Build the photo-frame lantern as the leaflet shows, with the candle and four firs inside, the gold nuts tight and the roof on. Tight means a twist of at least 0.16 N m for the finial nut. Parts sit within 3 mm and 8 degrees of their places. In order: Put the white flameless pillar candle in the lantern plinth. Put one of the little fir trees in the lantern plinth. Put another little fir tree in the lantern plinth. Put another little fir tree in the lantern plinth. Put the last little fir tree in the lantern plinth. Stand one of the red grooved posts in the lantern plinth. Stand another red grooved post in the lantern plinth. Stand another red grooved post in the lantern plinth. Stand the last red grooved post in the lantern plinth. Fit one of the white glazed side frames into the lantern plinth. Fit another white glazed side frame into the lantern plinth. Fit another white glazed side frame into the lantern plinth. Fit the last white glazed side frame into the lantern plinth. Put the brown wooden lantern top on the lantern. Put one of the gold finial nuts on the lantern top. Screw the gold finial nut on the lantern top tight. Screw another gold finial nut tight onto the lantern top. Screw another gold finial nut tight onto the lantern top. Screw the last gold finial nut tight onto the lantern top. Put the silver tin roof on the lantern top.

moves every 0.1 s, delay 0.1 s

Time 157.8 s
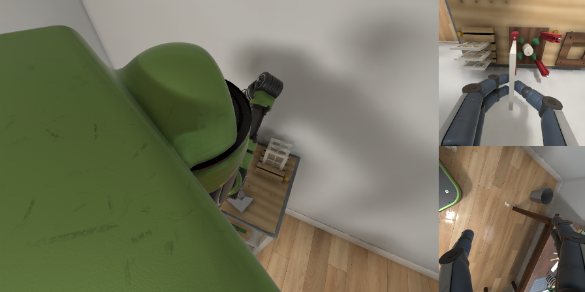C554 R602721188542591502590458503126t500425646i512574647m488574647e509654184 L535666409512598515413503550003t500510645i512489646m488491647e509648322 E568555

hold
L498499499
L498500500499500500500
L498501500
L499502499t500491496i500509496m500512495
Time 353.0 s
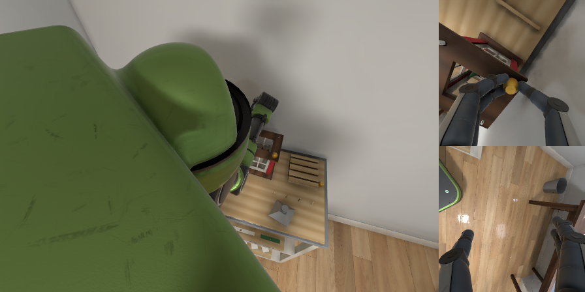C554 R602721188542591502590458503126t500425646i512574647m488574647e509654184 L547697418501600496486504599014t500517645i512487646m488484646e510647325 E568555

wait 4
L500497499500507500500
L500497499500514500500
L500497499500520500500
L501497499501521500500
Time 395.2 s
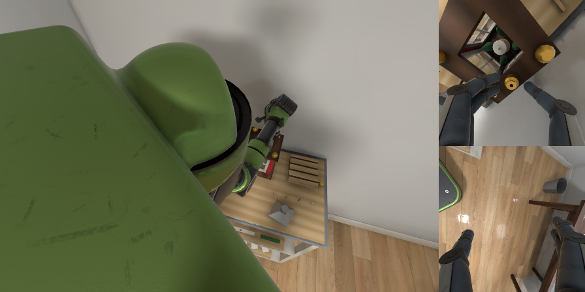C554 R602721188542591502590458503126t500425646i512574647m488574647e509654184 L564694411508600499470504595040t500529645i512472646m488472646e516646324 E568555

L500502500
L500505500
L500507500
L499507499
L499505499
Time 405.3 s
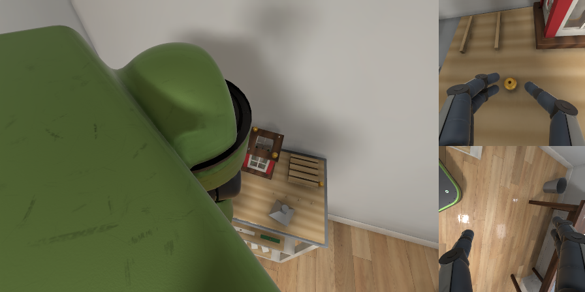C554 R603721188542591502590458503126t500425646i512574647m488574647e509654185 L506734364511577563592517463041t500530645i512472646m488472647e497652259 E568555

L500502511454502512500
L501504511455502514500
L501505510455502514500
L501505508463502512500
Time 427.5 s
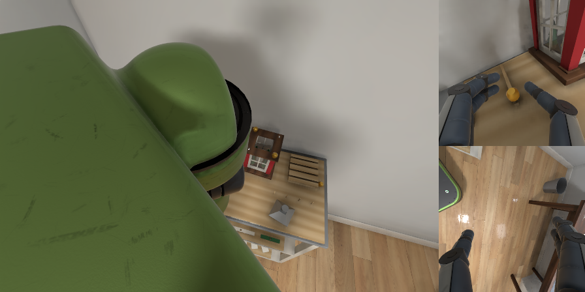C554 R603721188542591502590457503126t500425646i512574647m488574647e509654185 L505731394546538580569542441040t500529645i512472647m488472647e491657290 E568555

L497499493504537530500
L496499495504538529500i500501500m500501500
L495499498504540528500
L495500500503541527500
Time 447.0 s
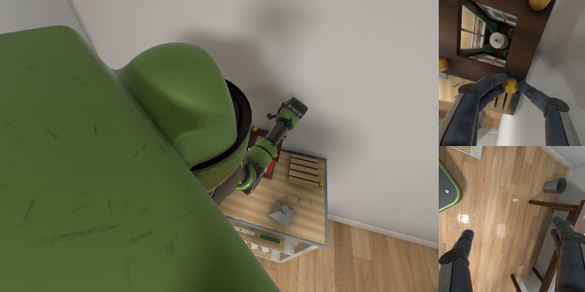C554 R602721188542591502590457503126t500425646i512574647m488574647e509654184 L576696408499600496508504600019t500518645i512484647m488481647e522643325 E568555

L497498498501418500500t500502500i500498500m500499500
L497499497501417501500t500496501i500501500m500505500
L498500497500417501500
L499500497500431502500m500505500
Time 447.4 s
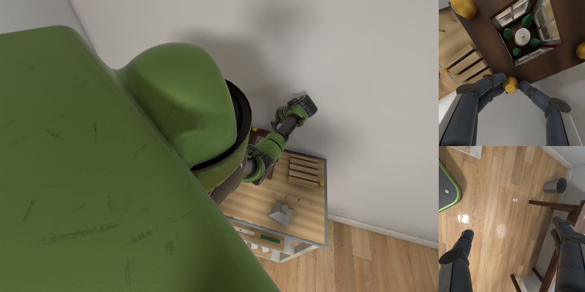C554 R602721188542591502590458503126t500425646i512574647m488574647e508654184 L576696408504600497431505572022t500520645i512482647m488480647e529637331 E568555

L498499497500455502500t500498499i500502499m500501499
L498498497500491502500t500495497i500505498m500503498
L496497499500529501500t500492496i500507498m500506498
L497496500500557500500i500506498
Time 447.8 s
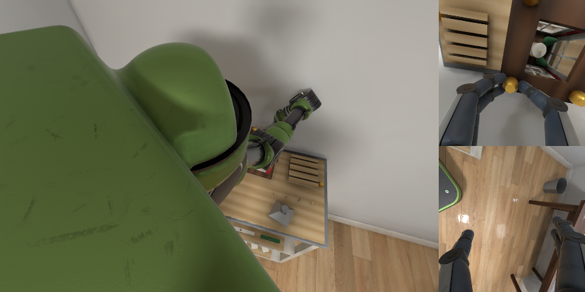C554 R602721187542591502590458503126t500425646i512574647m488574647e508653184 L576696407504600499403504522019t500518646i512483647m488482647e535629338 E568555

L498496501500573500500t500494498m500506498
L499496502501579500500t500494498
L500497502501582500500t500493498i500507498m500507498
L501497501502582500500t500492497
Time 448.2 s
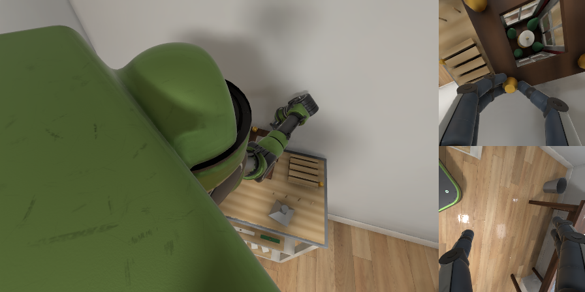C554 R602721187542591502590458503126t500425646i512574647m488574647e508653184 L575696408503600496437505577017t500517645i512483647m488482647e528637331 E568555

L502498499502583500500m500507497
L501498499503556499500t500496499i500503499m500503499
L500497500502509499500t500499500i500499500m500499500
L499497500502463499500t500501500i500498500m500498500
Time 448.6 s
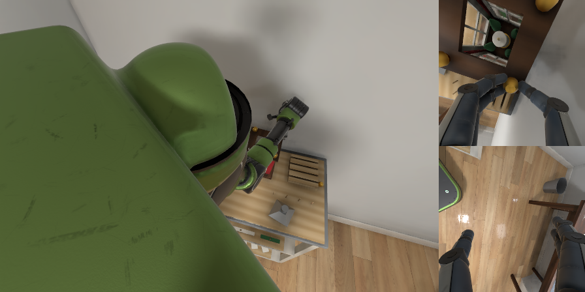C554 R602721188542591502590458503126t500425646i512574647m488574647e509654184 L576696408498600495516505599017t500518645i512484646m488483646e521644325 E568555

L498497500501435500500t500502500i500497500m500497500
L497498499501423500500t500500499i500499500m500499500
L496498498501419501500t500501500i500498500m500498500
L496499498501418501500i500505500m500505500
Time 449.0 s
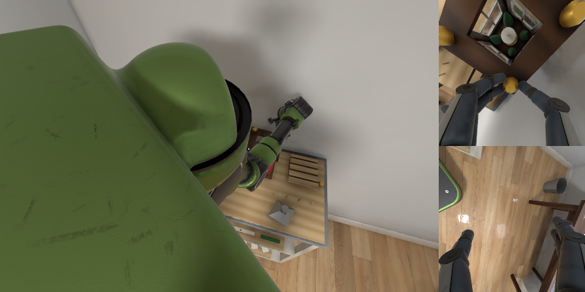C554 R602721188542591502590458503126t500425646i512574647m488574647e509654185 L576696408502600495468505595022t500520645i512482647m488480647e525641328 E568555

L498499497500418501500
L499499497500431501500
L499499498500455502500t500498499i500501499m500502499
Lt500495498i500503498m500503498
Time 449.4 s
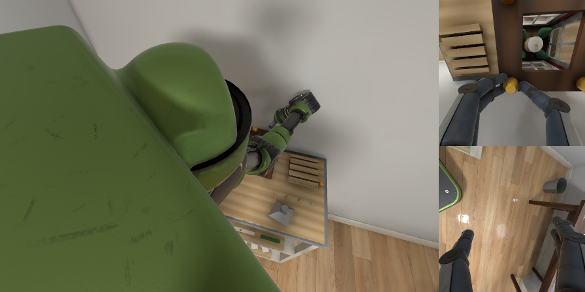C554 R602721188542591502590458503126t500425646i512574647m488574647e508654184 L576696407505600499407505537020t500520645i512484647m488482647e533631336 E568555

Lt500491497i500505497m500506497
Li500506498
hold
L499498498t500497500i500504499m500504499
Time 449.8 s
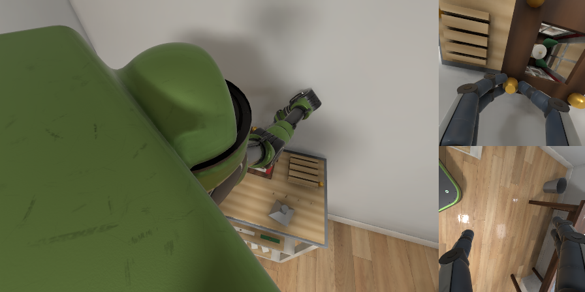C554 R602721188542591502590458503126t500425646i512574647m488574647e508653184 L575696407503600499402503519017t500517644i512484646m488482646e535628339 E568555

hold
Lt500497499
L499499499500504500500
L497498500500524499500
L496496501500548499500
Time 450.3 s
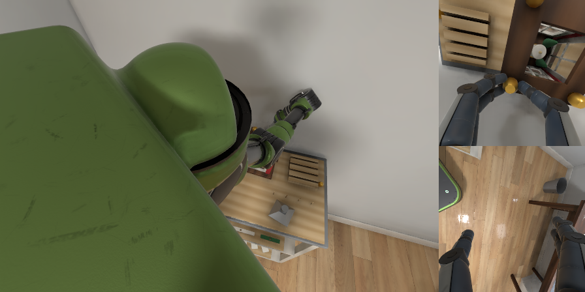C554 R602721188542591502590458503126t500425646i512574647m488574647e508654184 L575696407503600499402503520018t500518645i512484646m488482647e535628339 E568555

L496496502500568499500
L498496503501577500500
L499497503502581501500t500495498i500507497m500505498
L501497503502582500500m500506498
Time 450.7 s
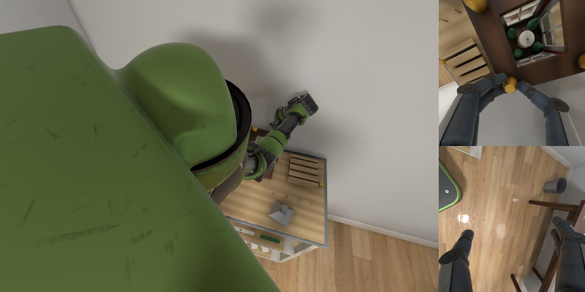C554 R602721188542591502590458503126t500425646i512574647m488574647e508653184 L575696408503600495437505578018t500518645i512483647m488482647e529636332 E568555

L501498501502582500500t500494498i500508497m500507498
L502498500502574499500t500496499i500505498m500505498
L500498501502533499500t500499500i500502500m500501500
L499498501502485499500t500501500i500499500m500499500
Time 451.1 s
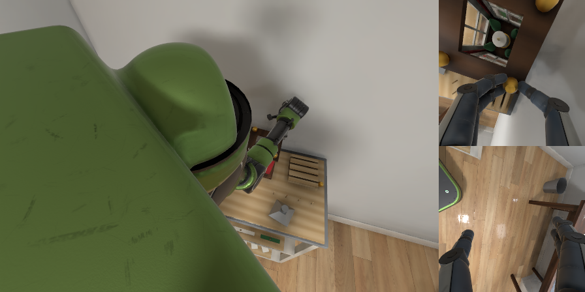C554 R602721188542591502590458503126t500425646i512574647m488574647e508654184 L576696408498600495516505599017t500518644i512484646m488483646e522643326 E568555

L498497501501446499500t500502500i500497500m500497500
L497498500501427500500t500500499i500499500m500500499
L497498499501420500500t500501500i500498500m500500499
L496498498501418501500t500498501i500500501
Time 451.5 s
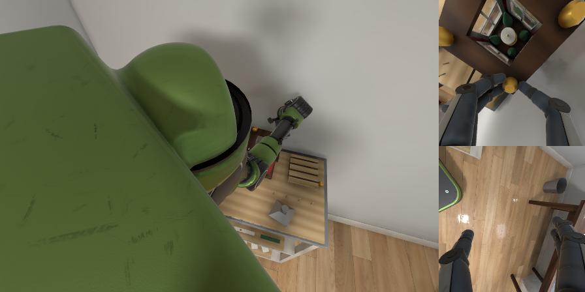C554 R602721188542591502590458503126t500425646i512574647m488574647e509654185 L576696408502600495468505595021t500519644i512482647m488480646e524642327 E568555

L498499497501417501500
L499500497500422502500t500497501i500501500m500499500
L499500497500443502500t500501500i500502499m500500501
L498499497500471502500t500497498i500505498m500502499
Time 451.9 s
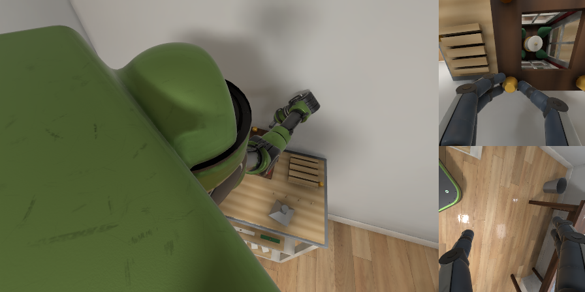C554 R602721188542591502590458503126t500425646i512574647m488574647e509654184 L576696408505600499407505537021t500518646i512481647m488479646e532633335 E568555

L497497498500511501500t500493497i500507498m500505499
L496496500500544500500t500495498i500506498m500504499
L497496501500566500500t500498500i500504499m500501500
L499496502500577500500i500505499m500501500
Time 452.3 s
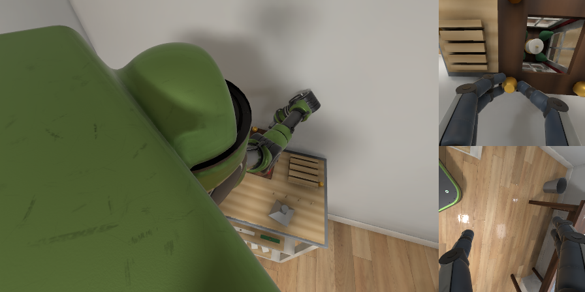C554 R602721187542591502590458503126t500425646i512574647m488574647e508653184 L575696408504600498411504546018t500517645i512482647m488481646e533631336 E568555

L500497502501580501500t500497499i500506498m500503499
L501498502501582500500t500496498
L502499500502582500500t500495498m500505498
L502500499502574499500i500504499m500504499
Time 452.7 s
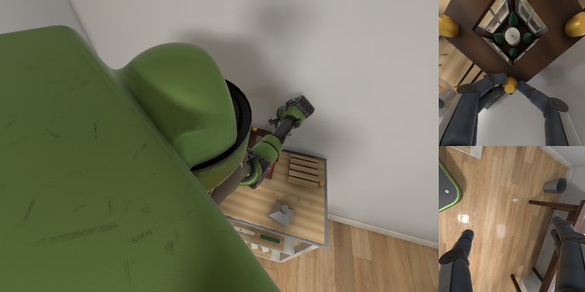C554 R602721188542591502590458503126t500425646i512574647m488574647e508654185 L576696408500600495476505597018t500517645i512483646m488480646e525640328 E568555

L501499500502533499500t500499500i500501500m500501500
L500498500502485499500t500501500i500498500m500498500
L498498500501446499500t500503500i500496500m500497500
L497498499501427500500t500501500i500499500m500499500
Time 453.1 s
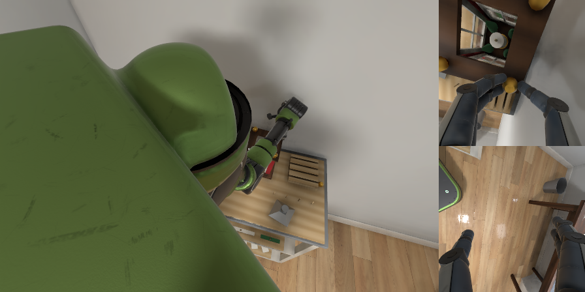C554 R602721188542591502590457503126t500425646i512574647m488574647e509654184 L576696408499600496507504600020t500518645i512483646m488479646e521644325 E568555

L497498498501420500500t500501500i500498500m500498500
L496498498501418501500t500497500i500504500m500503500
L498499497501418501500m500510500
L499500497500422501500t500497500m500504500
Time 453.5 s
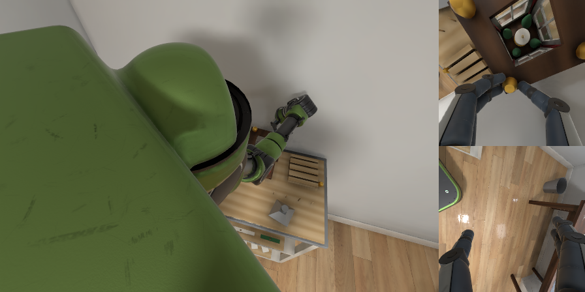C554 R602721188542591502590458503126t500425646i512574647m488574647e508654184 L575696408504600497431505572020t500518645i512482646m488479646e528638330 E568555

L499500497500443501500t500501500i500501500m500499500
L498499498500471502500t500496499i500503499m500499499
L497498499500510501500t500493497i500505498m500503498
L497496500500543500500t500492497i500506498m500505498
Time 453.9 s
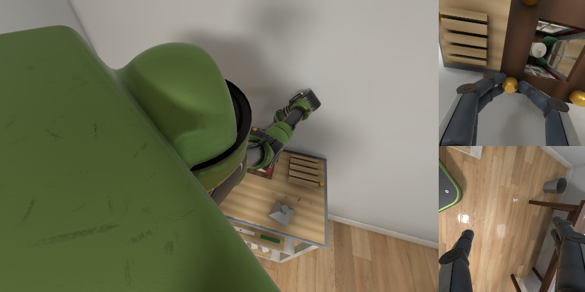C554 R602721188542591502590458503126t500425646i512574647m488574647e508654184 L575696408504600499403504523019t500518645i512483647m488480646e534629338 E568555

L497496501500566500500t500492497i500507497m500506498
L499496502500577500500t500495499i500507498m500504499
L500497502501581501500t500496499
L501497502501582500500t500495499
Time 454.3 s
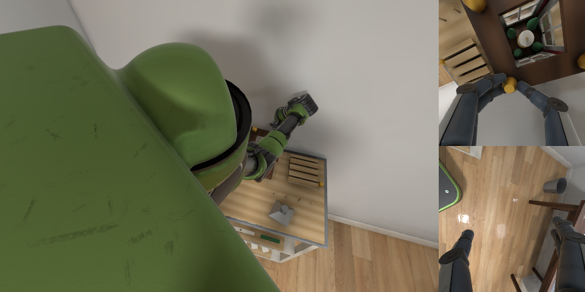C554 R602721187542591502590458503126t500425646i512574647m488574647e508653184 L575696408503600496437505578017t500516645i512482647m488481646e529636332 E568555

L502498500502582500500t500494498i500508498m500505499
L502499499502574499500t500495498i500506498m500504499
L501498500502533499500t500498499i500501499m500501499
L500498500502485499500t500500499i500499500m500499500
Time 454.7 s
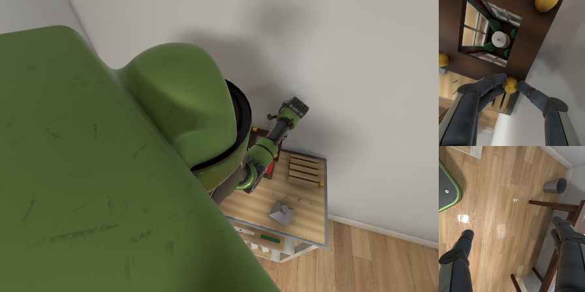C554 R602721188542591502590458503126t500425646i512574647m488574647e509654184 L576696408498600495517505598017t500517645i512484647m488482646e522643326 E568555

L498498500501446499500t500501500i500497500m500497500
L497498499501427500500i500499500m500499500
L496498498501420500500t500501500i500498500m500499500
L496498498501418501500t500502501i500505500m500503501
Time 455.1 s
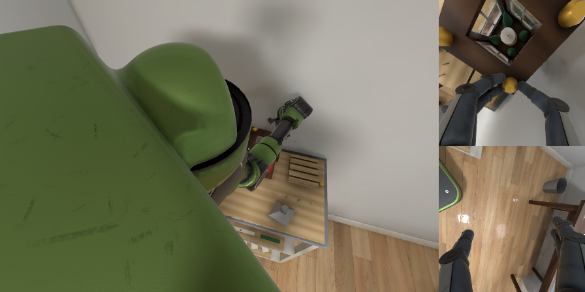C554 R602721188542591502590458503126t500425646i512574647m488574647e509654185 L576696408501600495468505595021t500518645i512481647m488479646e524642327 E568555

L498499497501417501500m500509501
L499500497500421501500i500502500m500504500
L499499498500442502500t500499499i500502499m500501499
L498499498t500495498i500503498m500502498
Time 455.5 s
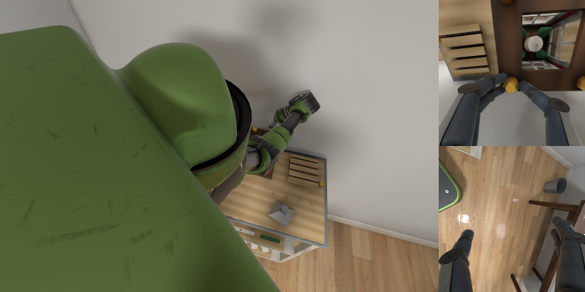C554 R602721188542591502590458503126t500425646i512574647m488574647e508654185 L576696408505600499407505537020t500520646i512483647m488482647e532633335 E568555

Lt500492497i500506498m500504498
Lt500492497i500508497m500505498
Lt500493498m500505498
Lt500497499i500506498m500503499
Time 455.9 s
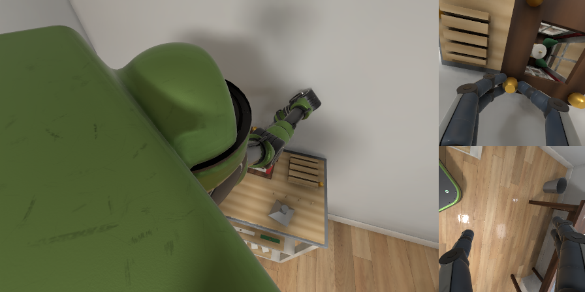C554 R602721188542591502590458503126t500425646i512574647m488574647e508653184 L575696407503600499402503519017t500517644i512483647m488482646e535628339 E568555

Lt500496499m500504499
Li500507498m500505499
L498498499500513499500t500494498m500506498
L497497500500536499500
L496496501500559499500i500508497
L497496502501573500500
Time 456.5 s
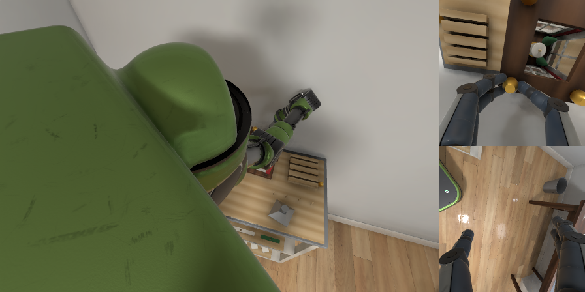C554 R602721187542591502590458503126t500425646i512574647m488574647e508653184 L575696407504600498405504530017t500517644i512483647m488482646e534630338 E568555

L499496502502579500500
L500497502502581500500
L501497501502582500500
L502498500502582500500
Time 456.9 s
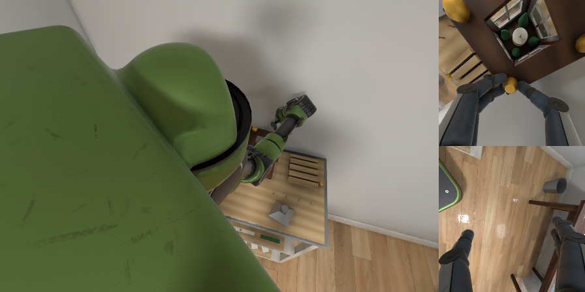C554 R602721188542591502590458503126t500425646i512574647m488574647e508653184 L575696408502600495455505589017t500517644i512483646m488482646e526640329 E568555

Lt500497499i500504499m500503499
L500497501502509499500t500499500i500499500m500499500
L499497501502463499500t500501500i500498500m500498500
L498497500501434499500t500503500i500496500m500497500
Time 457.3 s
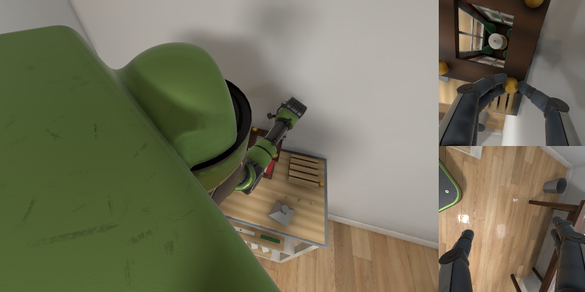C554 R602721188542591502590457503126t500425646i512574647m488574647e509654184 L576696408498600496519505598018t500518645i512484646m488482646e521644325 E568555

L497498499501423500500t500501500i500499500m500500499
L496498498501419500500t500502500i500498500m500499500
L496499497501418501500t500497501i500504501m500504501
L499500497500417501500i500504500m500503501
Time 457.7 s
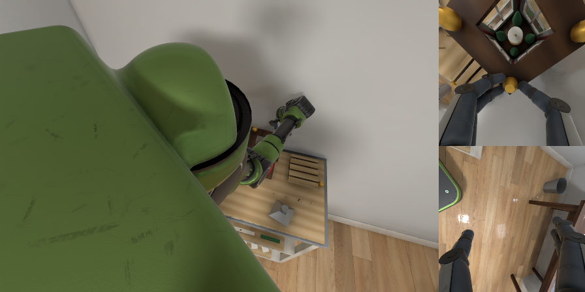C554 R602721188542591502590458503126t500425646i512574647m488574647e509654185 L576696408503600496448505585022t500520645i512481646m488480646e527639330 E568555

L499500497500431502500i500505500m500499500
L499499497500455502500t500499499i500502499m500501499
L498498498500491502500t500495498i500503499m500503499
L497497500500528501500t500492497i500506498m500507499
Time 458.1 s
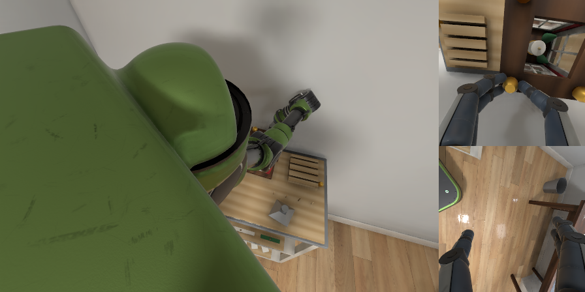C554 R602721188542591502590458503126t500425646i512574647m488574647e508654184 L576696408504600499403504525020t500518646i512483647m488480647e534629338 E568555

L497496501499557500500t500492497i500507497m500507498
L498496502500573500500t500495498i500505498m500504499
L499497502500579500500
L501497502501581500500t500495498i500506498m500505498
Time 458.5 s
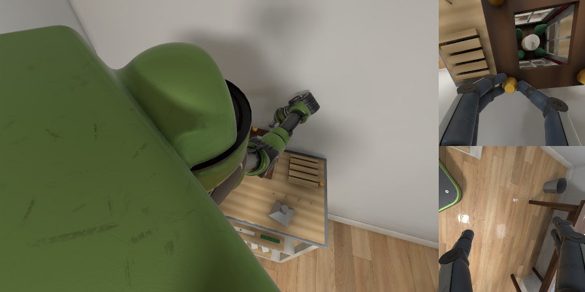C554 R602721188542591502590458503126t500425646i512574647m488574647e508653184 L575696408503600497422505562017t500517645i512483647m488481647e530635333 E568555

L502498501502582500500t500494498m500506498
L502498499502582499500t500493498i500507498m500507498
L501498499502556499500t500497499i500503499m500503499
L500497500502508499500t500499500i500499500m500499500
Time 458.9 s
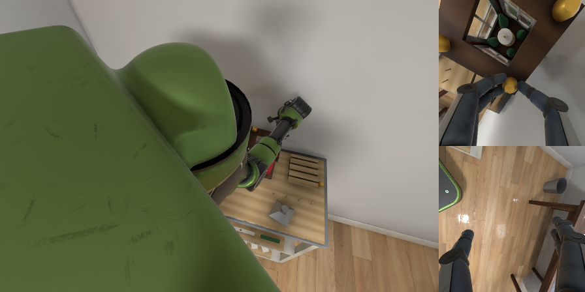C554 R602721188542591502590458503126t500425646i512574647m488574647e508654184 L576696408499600495498505600017t500517645i512484647m488482647e522643326 E568555

L499497500501463499500t500501500i500498500m500498500
L497497499500434499500t500503500i500497500m500497500
L497498498501423500500t500501500i500499500m500499500
L496498498501419500500t500502500i500498500m500498500
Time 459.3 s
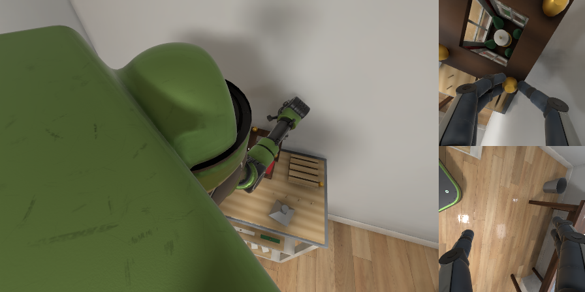C554 R602721188542591502590457503126t500425646i512574647m488574647e509654185 L576696409500600495489505599021t500518645i512481647m488479647e523642327 E568555

L497499497501417501500t500496500i500505500m500505500
L499500497500417501500
L500500497500431502500
L499500497500455502500t500499499i500502499m500501499
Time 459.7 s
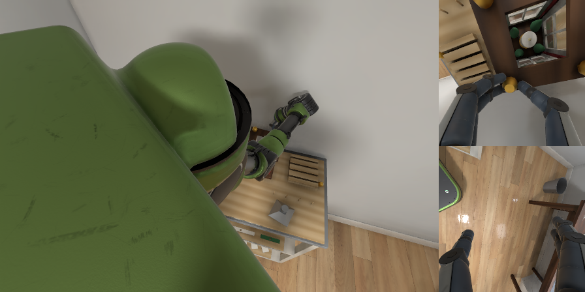C554 R602721188542591502590458503126t500425646i512574647m488574647e508654184 L575696408505600498417505555019t500518645i512483647m488481647e531634334 E568555

L498499498500491502500t500495498i500504498m500502499
L496498499500528501500t500492497i500506497m500504498
L496497500499556500500t500494498i500505498m500503499
L498496501500572500500t500495498
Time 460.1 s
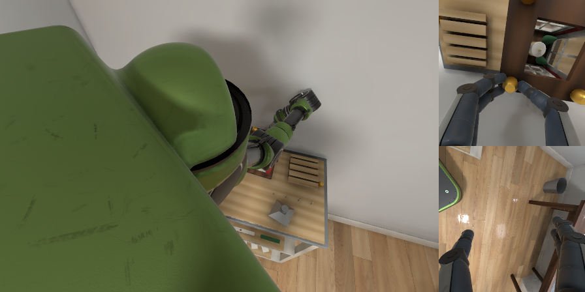C554 R602721187542591502590458503126t500425646i512574647m488574647e508653184 L575696408503600499405504530018t500517645i512482647m488482647e534630337 E568555

L499497502500579500500i500507498m500504499
L501497502501582500500t500494498
L501498501502582500500i500508497m500506498
L502499499502582499500
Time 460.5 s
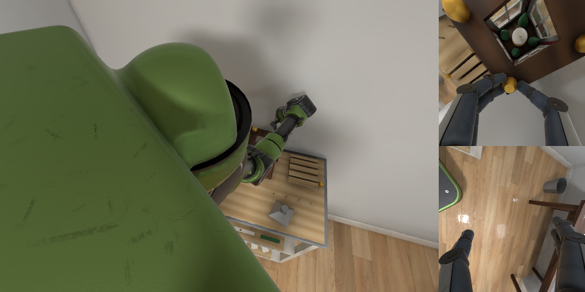C554 R602721188542591502590458503126t500425646i512574647m488574647e508653184 L575696408502600495456505589017t500516645i512483647m488481647e526639329 E568555

L501498499502555499500t500497499i500504499m500503499
L500498500502509499500t500499500i500499500m500499500
L499497500501463499500t500501500i500498501m500498501
L498497500501435499500t500503500i500496500m500497500
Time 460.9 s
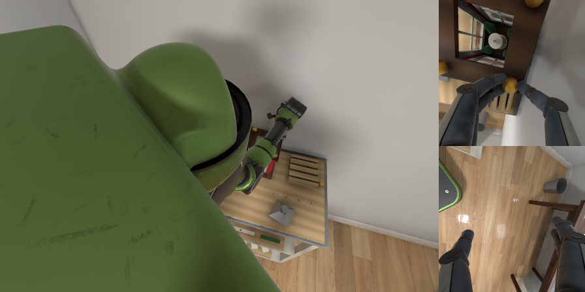C554 R602721188542591502590458503126t500425646i512574647m488574647e509654184 L576696408499600496519504598018t500517645i512483647m488481646e521644325 E568555

L497498499501423500500t500501500i500499500m500499500
L496498498501419501500t500501500i500498500m500498500
L496499497500418501500t500496500i500506500m500505500
L499500496500418501500
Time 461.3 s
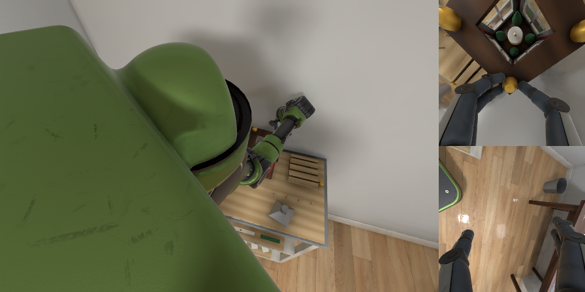C554 R602721188542591502590458503126t500425646i512574647m488574647e509654185 L576696408503600496448505585022t500519645i512480647m488479647e527639330 E568555

L499500497500431502500m500506500
L499499497500455502500t500499499i500502499m500502499
L499499498t500495498i500503498m500503498
Lt500492496i500506497m500506497
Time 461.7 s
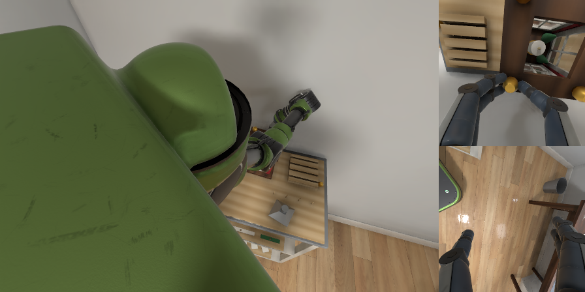C554 R602721188542591502590458503126t500425646i512574647m488574647e509654184 L576696408504600499403504525018t500518646i512483647m488482647e535629338 E568555

Lt500491497
hold
hold
Li500507498
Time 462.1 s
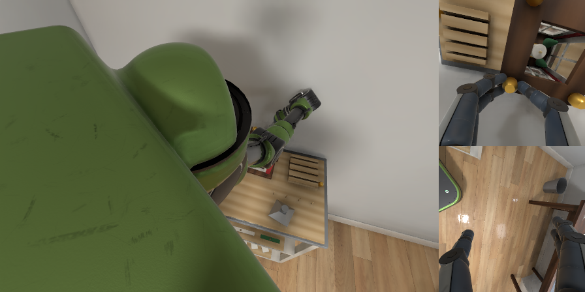C554 R602721188542591502590458503126t500425646i512574647m488574647e508653184 L575696408503600499402503519017t500517645i512483647m488482646e535628339 E568555

hold
L500498498
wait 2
L499497499500524500500
L497496500500548499500
L498496501500569500500
L499496502501578500500
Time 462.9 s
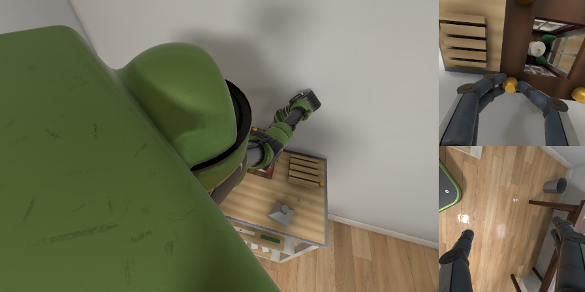C554 R602721187542591502590458503126t500425646i512574647m488574647e508653184 L575696407504600498407504536017t500517645i512483647m488482646e534631337 E568555

L500496502502581500500
L501497502502582500500
L502498500502582500500
L502498499502573500500t500494498i500505498m500504499
